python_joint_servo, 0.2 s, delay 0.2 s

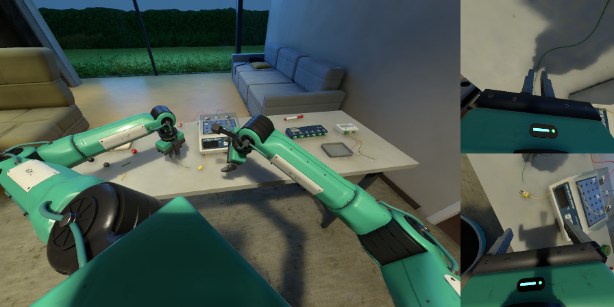R joints 72 -17 -73 88 -119 74 -36, 417 360 123, 6 61 -79, 71 53 47, 110. L joints 113 112 -113 122 -98 94 -67, 316 579 28, -1 1 -100, 98 20 -1, 15. Torso joints 517. Camera 115 60 514, 54 50 -67, 68 -74 0
right.servo_j([1.253, -0.293, -1.267, 1.528, -2.070, 1.295, -0.633])
right.gripper.move(0.110)
left.servo_j([1.981, 1.961, -1.966, 2.130, -1.714, 1.647, -1.177])
left.gripper.move(0.015)
torso.move(0.517)

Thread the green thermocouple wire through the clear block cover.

left.servo_j([1.991, 1.964, -1.997, 2.132, -1.728, 1.633, -1.132])
